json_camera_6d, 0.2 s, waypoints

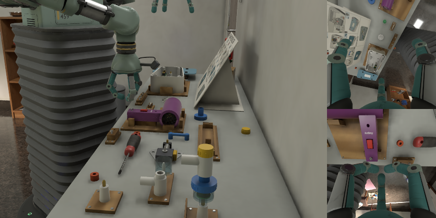R -116 -31 1051, -2 94 33, -59 26 -76, 14, tips 0 -15 132, 13 8 133, -13 8 133. L 25 -376 1243, -1 95 31, -71 21 -67, 142, tips 0 82 147, 71 -41 147, -71 -41 147. Base. Camera 396, 1 -95 -31
{"right": {"position": [-0.116, -0.031, 1.051], "rotation": [0.806, 0.213, -0.552, -0.591, 0.259, -0.764], "gripper": 0.014, "thumb": [0.000, -0.015, 0.132], "index": [0.013, 0.008, 0.133], "middle": [-0.013, 0.008, 0.133]}, "left": {"position": [0.025, -0.376, 1.243], "rotation": [0.704, 0.225, -0.674, -0.710, 0.208, -0.673], "gripper": 0.142, "thumb": [0.000, 0.082, 0.147], "index": [0.071, -0.041, 0.147], "middle": [-0.071, -0.041, 0.147]}, "base": [0.000, 0.000, 0.000]}

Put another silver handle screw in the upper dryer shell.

{"right": {"position": [-0.140, -0.012, 0.987], "rotation": [0.805, 0.208, -0.556, -0.593, 0.255, -0.764], "gripper": 0.014, "thumb": [0.000, -0.015, 0.132], "index": [0.013, 0.008, 0.133], "middle": [-0.013, 0.008, 0.133]}, "left": {"position": [0.024, -0.376, 1.242], "rotation": [0.704, 0.224, -0.674, -0.710, 0.210, -0.672], "gripper": 0.142, "thumb": [0.000, 0.082, 0.147], "index": [0.071, -0.041, 0.147], "middle": [-0.071, -0.041, 0.147]}, "base": [0.000, 0.000, 0.000]}
